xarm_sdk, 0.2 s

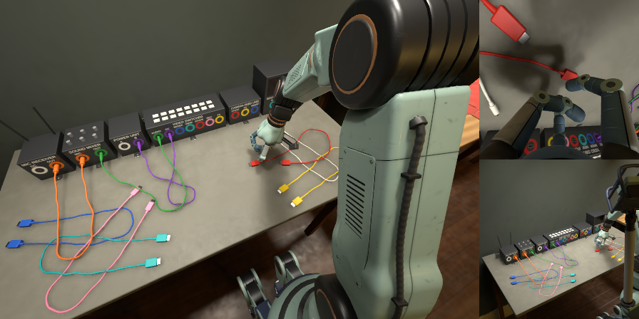R 428 -75 39, 3 24 -97, 12 96 24, 29, tips 0 28 102, 17 10 133, -17 10 133. Base. Camera 49 180 589, 56 -25 -79, -41 -91 0
arm.set_servo_cartesian([428.3, -74.7, 38.8, 166.0, 0.0, 173.0])
arm.set_gripper_position(172)
arm.move_thumb(0.0, 28.4, 101.5)
arm.move_index(16.8, 9.8, 132.9)
arm.move_middle(-16.8, 9.8, 132.6)
base.move(0.0, 0.0, 0.0)

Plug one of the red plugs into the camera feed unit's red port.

arm.set_servo_cartesian([418.5, -74.7, 10.8, 166.0, 0.0, 172.5])
arm.set_gripper_position(169)
arm.move_thumb(0.0, 28.4, 102.6)
arm.move_index(17.2, 10.6, 132.8)
arm.move_middle(-17.4, 10.2, 132.5)
base.move(0.0, 0.3, 0.0)
